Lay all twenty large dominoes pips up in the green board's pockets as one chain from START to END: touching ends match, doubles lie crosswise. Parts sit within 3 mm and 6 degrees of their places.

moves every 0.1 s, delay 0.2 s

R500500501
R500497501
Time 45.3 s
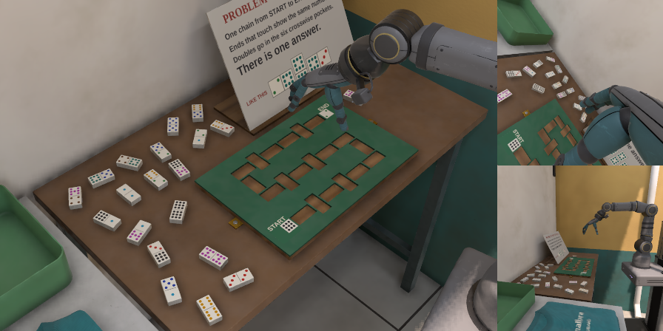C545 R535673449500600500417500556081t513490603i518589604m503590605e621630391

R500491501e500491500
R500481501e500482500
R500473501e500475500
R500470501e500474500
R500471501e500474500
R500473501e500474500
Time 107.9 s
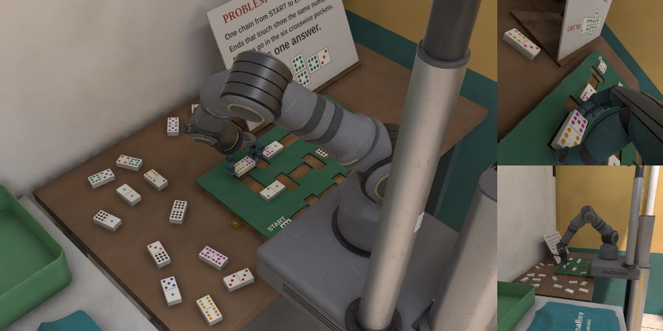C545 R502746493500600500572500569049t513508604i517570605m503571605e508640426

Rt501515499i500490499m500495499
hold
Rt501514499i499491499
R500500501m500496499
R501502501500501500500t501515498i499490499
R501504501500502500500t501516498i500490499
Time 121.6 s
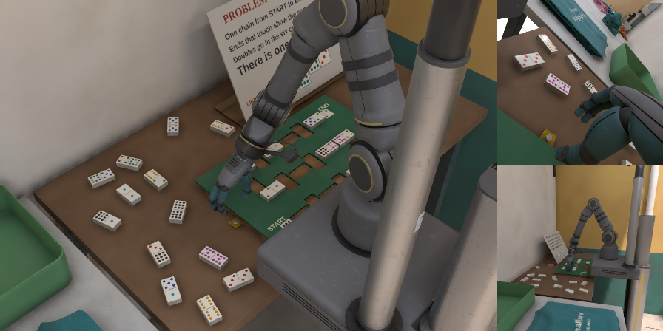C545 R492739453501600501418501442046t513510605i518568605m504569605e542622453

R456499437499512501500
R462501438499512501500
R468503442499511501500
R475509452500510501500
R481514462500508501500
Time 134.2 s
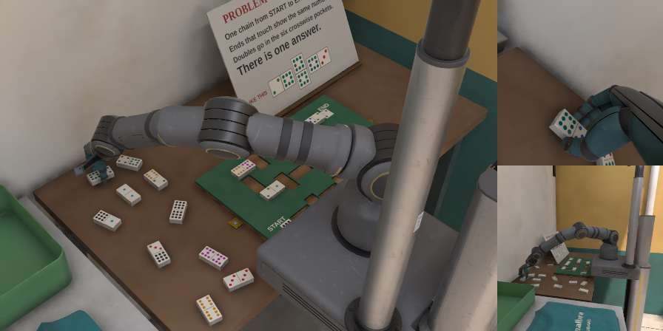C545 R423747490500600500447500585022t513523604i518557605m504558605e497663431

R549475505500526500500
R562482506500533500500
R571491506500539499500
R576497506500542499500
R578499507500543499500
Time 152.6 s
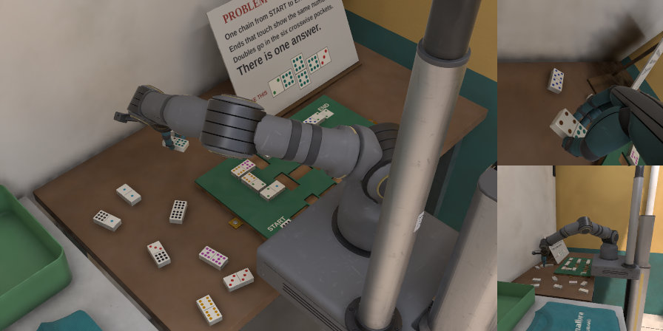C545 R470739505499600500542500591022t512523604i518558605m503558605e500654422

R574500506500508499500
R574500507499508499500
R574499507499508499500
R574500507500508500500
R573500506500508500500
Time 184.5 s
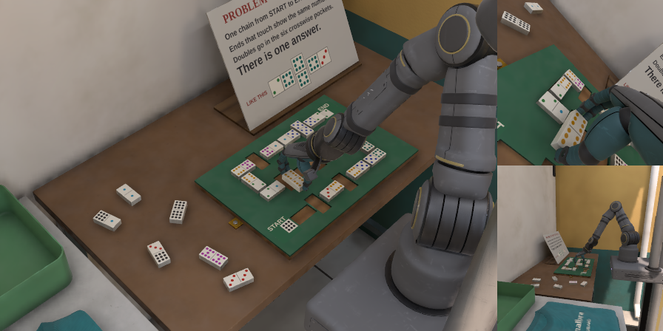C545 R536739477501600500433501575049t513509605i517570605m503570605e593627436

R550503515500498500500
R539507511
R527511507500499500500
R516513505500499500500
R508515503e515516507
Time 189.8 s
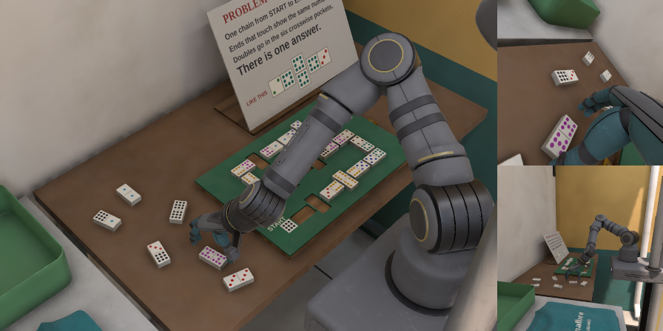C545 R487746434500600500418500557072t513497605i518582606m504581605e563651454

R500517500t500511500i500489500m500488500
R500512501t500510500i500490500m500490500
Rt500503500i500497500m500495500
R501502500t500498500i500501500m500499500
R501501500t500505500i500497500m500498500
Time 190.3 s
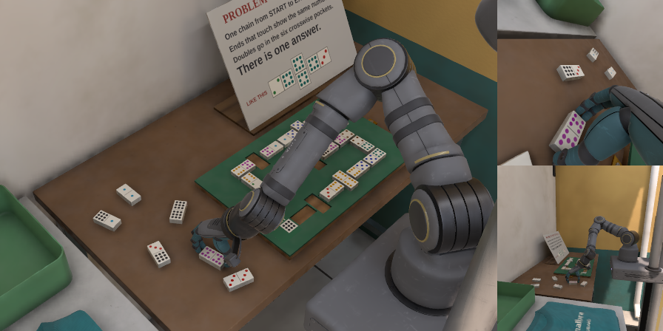C545 R487751434500600500418500557052t513506605i518571606m504571605e561655456

Rt500513499i500492499m500496499
Rt501518498i500489499m500494499
Rm500494499
R500499500t501518498i499488499m500491499
R500497500
R500492500t501517498
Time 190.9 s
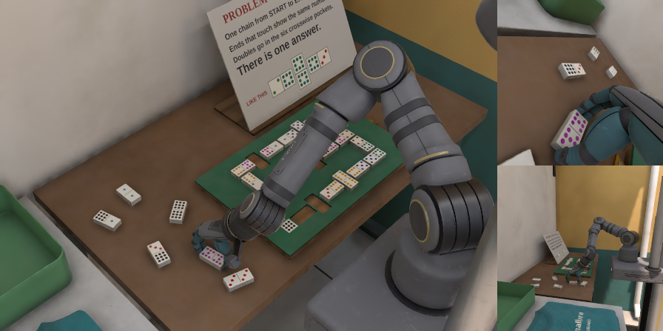C545 R488752434500600500418500557049t513508605i518570605m504570605e561655456

R500486502i500489499m500492499
R503479509t500516498i500490499m500493499
R506475519500501500500t500515499i500491499
R511473533500503500500m500494499
R515475544500504500500t500514499i500492499
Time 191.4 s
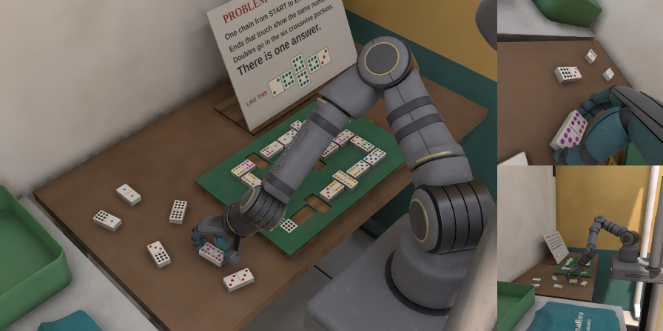C545 R488746435500600500418500557049t513507605i517569605m503569605e565650454

R520483556500505500500
R522492564500505500500
R524498569500506499500
R524499570500506500500
R524499570500506500500
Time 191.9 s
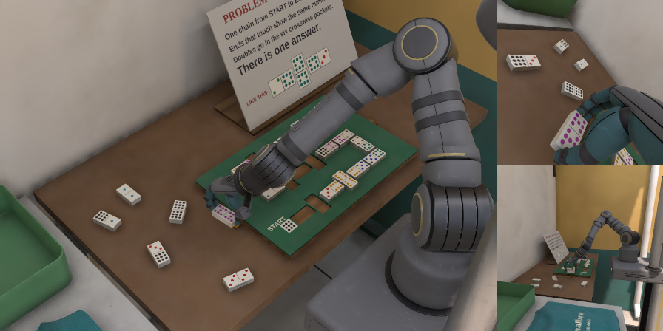C545 R495739457500600500422500562049t513507605i518569605m503569605e579642452

R524499570500506500500e514502501
R523500566500506500500
R521500559500505500500
R517503549501504500500
R513506538501503500500
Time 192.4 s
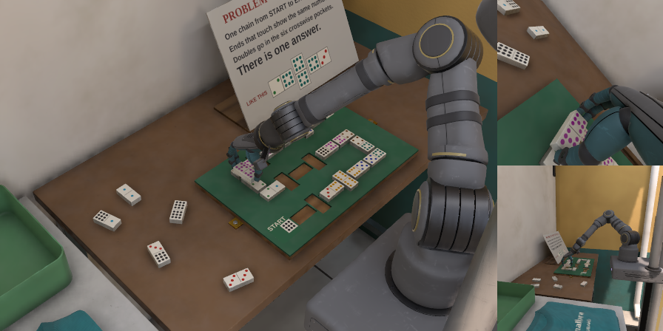C545 R505739487500600499428501569049t513507605i518569605m503569605e584642452

R509511526
R506513516500502500500
R503514508
R501513503
R500509501
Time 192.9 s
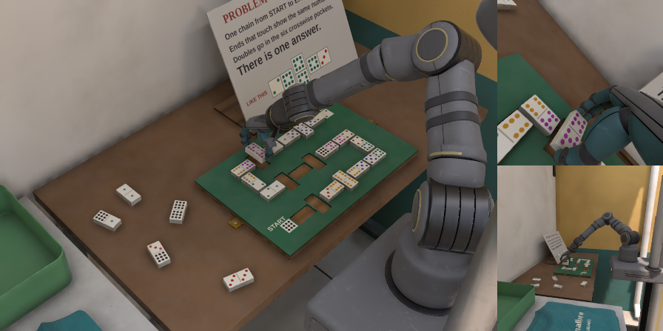C545 R510743501500600500430501572049t513507605i518569605m503569605e584647455

hold
hold
hold
hold
R499501501500498500500
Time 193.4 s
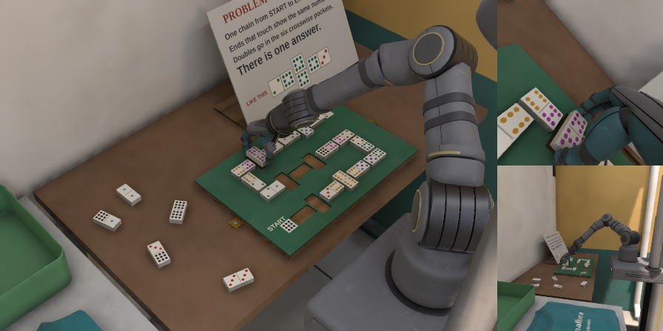C545 R510746501500600500431500572049t513507605i518569605m503569605e584649456

R499503501500497500500
R499505501
R500506500
R500505500
R500503501
R500501501
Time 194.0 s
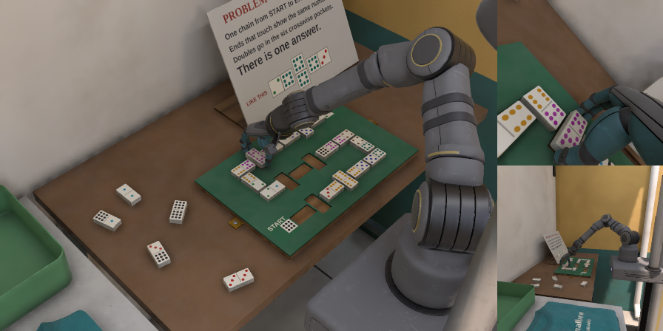C545 R510748501500600500429501570049t513507605i518569605m503569605e584650457

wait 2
Rt500509500i500495500m500496500
R500500500500499500500t500501500i500499500m500499500
R500499501t500499500i500501500m500501500
Rt500499500i500502500m500502500
R500498501t500499500i500503500m500503500
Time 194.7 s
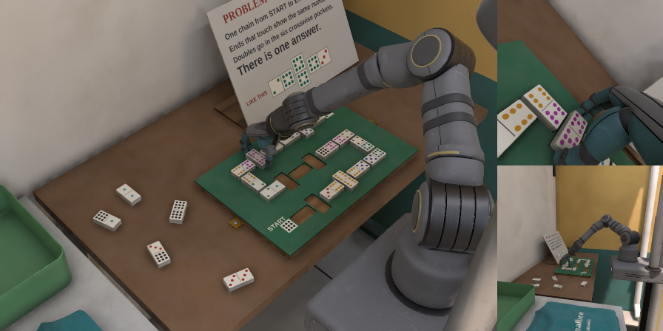C545 R510748501500600500428500570051t513505605i518569605m503569605e584651457

R500497500t500498500i500503500m500503500
R500492500t500493500i500508500m500508500
R499487499t500491500i500510500m500510500
R492480495500499500500t500494500
R482477490500498500500t500498500
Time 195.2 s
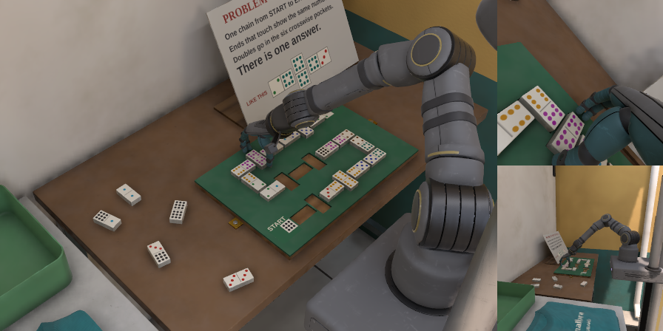C545 R510745502500600500428500570066t513499605i518578605m503577606e583649456

R468481483500497500500
R455489476500496500500
R444495470500495500500
R436499466500494500500e463513502
R432499463500493500500e459517501
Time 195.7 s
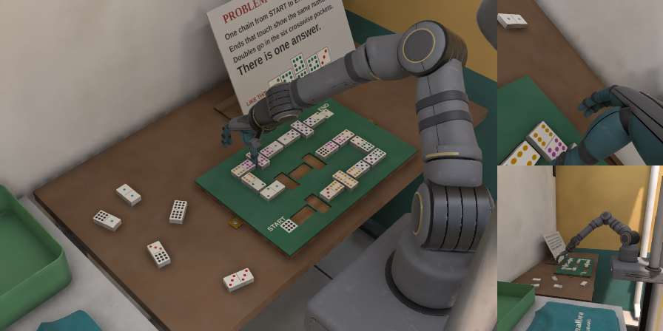C545 R496739494500600500425500566072t513497605i518582605m503581605e575645454

R430499462500493500500e456520499
R431499463500494500500e453520495
R431500463500494500500e452523492
R431500463500494501500e451525487
R432500463500493501500e451528483
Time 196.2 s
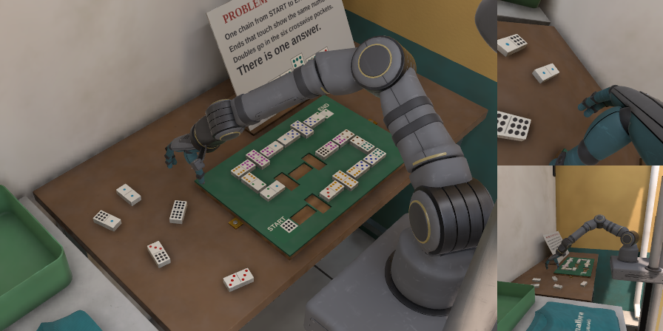C545 R465739478501600500419501559072t513497605i518582605m503581605e556654453

R435501465500494501500e452530478
R441503468500494501500e455531475
R452509474501496501500e463531475
R462514480501496501500
R475517487
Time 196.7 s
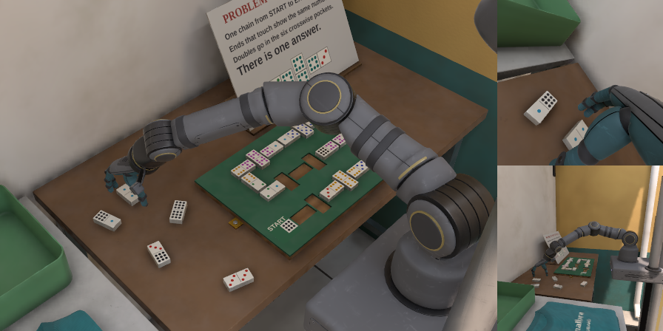C545 R438740462501600499414501551072t513497605i518582605m503581605e536667444

R484515493
R493510498
hold
hold
hold
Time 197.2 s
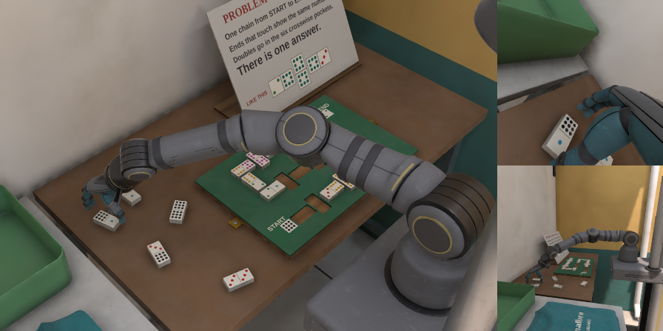C545 R431746459501600500413501549072t513497605i518582605m503581605e529675438

hold
hold
hold
R501499500
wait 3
R500507500500499500500t500504500i500494500m500495500
R500514500t500510500i500489500m500489500
R500517500t500511500i500488500m500488500
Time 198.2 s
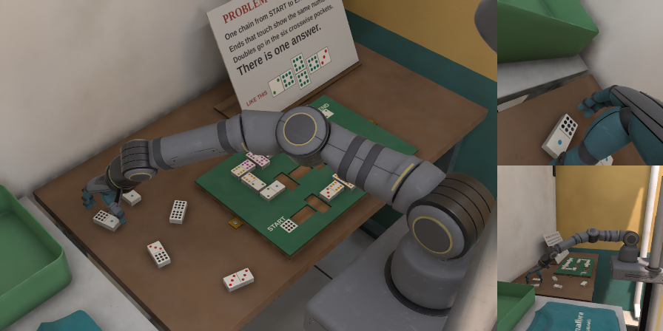C545 R431746459500600500413500549070t513497605i518581605m503581605e529675438

R500513500t500509500i500495500m500495500
Rt500502500i500497500m500496500
Rt500501500i500498500m500499500
Rt500508500i500493500m500496500
Rt501516499i500489499m500495499
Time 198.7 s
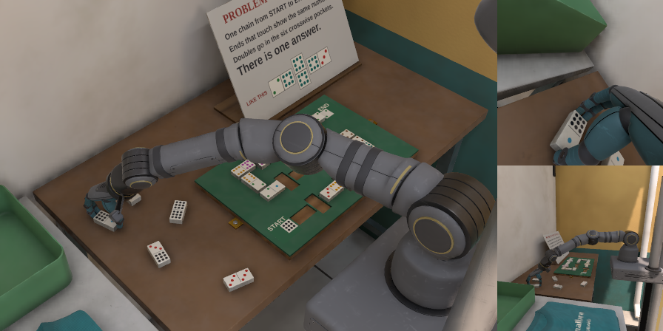C545 R430751458500600500413500549051t513506605i518570605m503570605e528679437

Rt501517498i500489499m500494499
Rt501518498i500488499m500493499
R501499501m500493499
R501497501
R501492501
R502486501500501500500
R508479503500504500500t500516498
R518474506500509500500
R532473510499516500500i499489499m500494499e522460517
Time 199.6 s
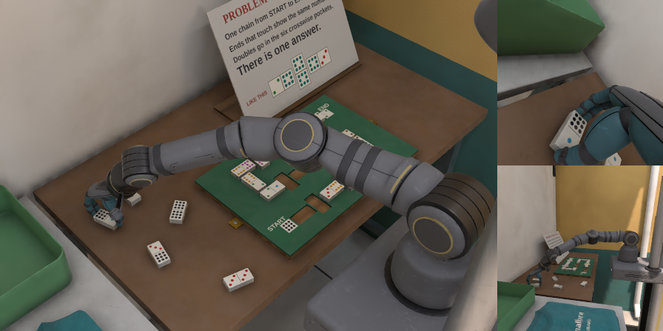C545 R431748459500600500413500549049t513507605i518569606m503569605e529675438

R545475515499523500500t501515499i499490499e527455517
R557483519500529500500i499491499m500495499e530455514
R565491521500533499500t501514499e529458509
R570497523500535499500t501513499i500492499e528464506
R571499524500536499500e527469504
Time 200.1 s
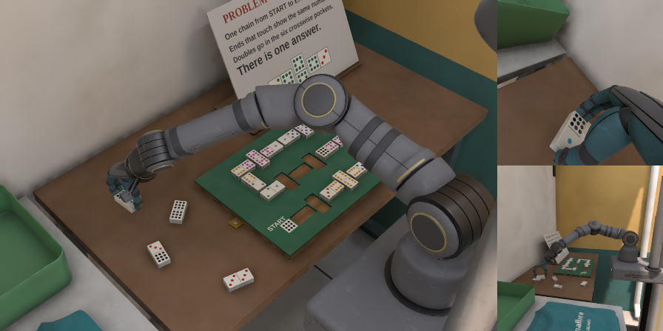C545 R447739464500600500431500573049t513507605i517568605m503569605e540657444

R571499524500536499500e525474503
R571500523500537499500e524478503
R571500523499537499500
R570500523499537499500
R570500523500536499500
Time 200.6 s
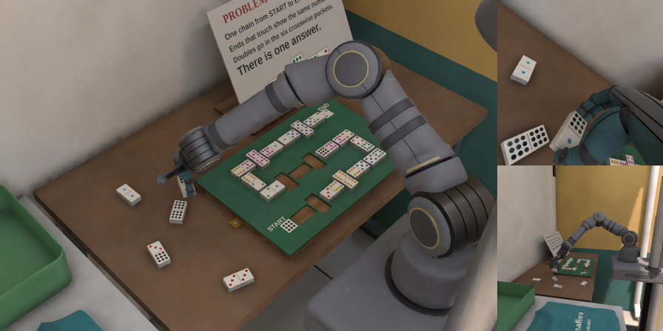C545 R478739474500600500479500598049t513507605i518568605m503569605e552645446

R570500523500536499500e523488502
R571499523500536499500e524490503
R570499523500536499500e524493504
R566499522500534499500
R559501520500531500500
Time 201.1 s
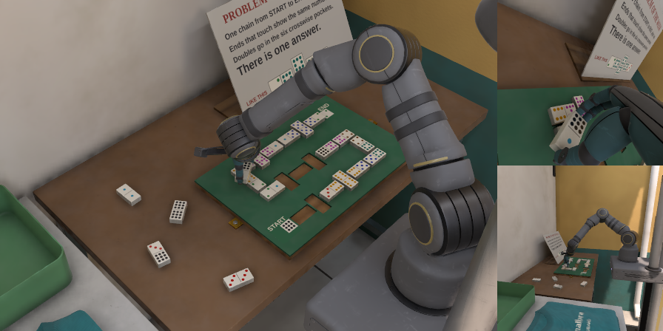C545 R509738484499600500533501595049t513507605i518568605m503569605e562639447

R549503516500526500500
R538506513500520500500
R526510508500513499500
R517513506499509499500
R508515503
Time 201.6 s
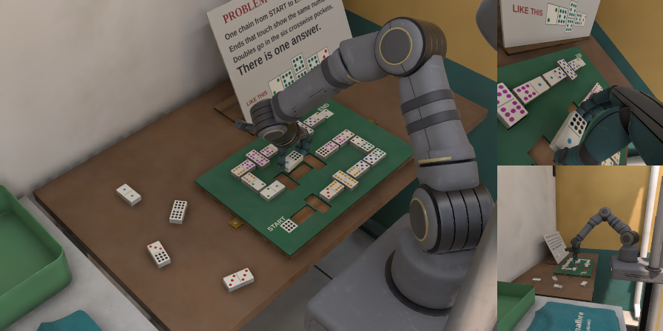C545 R532740492499600500568501574049t513507605i518568605m503569605e568639448

R503514502
R500509500
R500504500
hold
hold
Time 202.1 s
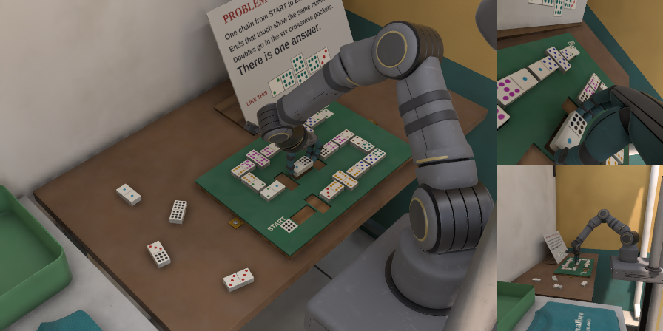C545 R535745493500600499572501570049t513507605i518568605m503569605e567642450

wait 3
R500500500
hold
hold
R500501500
R501502501
R502503501
R502504501
R501506501e502505504
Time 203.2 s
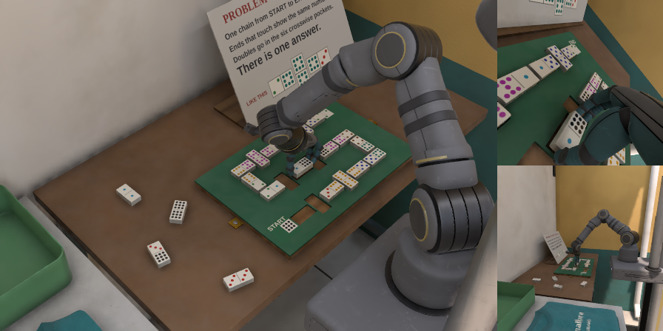C545 R535746493500600499572501570049t513507605i518568605m503569605e567642450

R500506501501499500500
hold
hold
R500500500
hold
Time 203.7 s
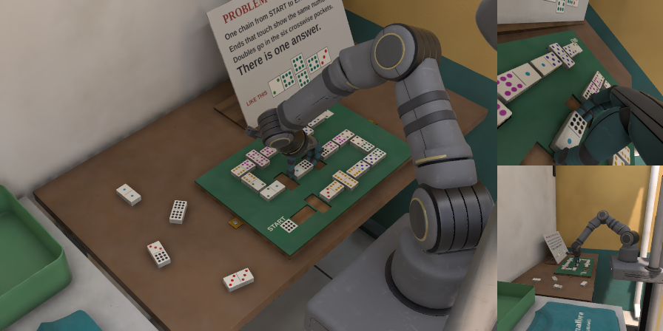C545 R535748493500600500571500570049t513506605i518568605m503569605e567644451

hold
Rt500508500i500496500m500498500
R500499500499499500500t500501500i500499500m500499500
Rt500499500i500501500m500501500
Rt500498500i500502500m500502500
R500498500t500498500i500502500m500503500
R500497500t500498500i500503500m500503500
R500492500t500493500i500509500m500509500
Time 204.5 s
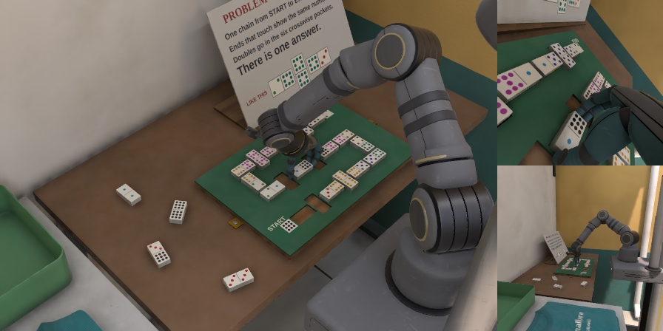C545 R535748493500600499570501571053t513504605i518570605m503570605e567643451

R499487500t500493500i500510500m500510500
R492480497500498500500i500508500
R482476493500495500500t500498500
R468481487500491500500
R456488482500488500500e485500495
